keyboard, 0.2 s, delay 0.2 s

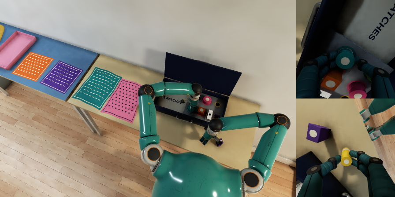R 310 1272 430, -1 100 1, -78 0 -62, 18, tips 0 -18 145, 12 17 146, -12 17 146. L 239 1272 654, 3 100 1, -13 0 99, 37, tips 0 28 145, 12 -27 147, -12 -27 147. Base. Camera 1329, -4 87 50, 100 4 0

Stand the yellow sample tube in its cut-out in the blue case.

R> x16 index 0 -1 0 L> x15
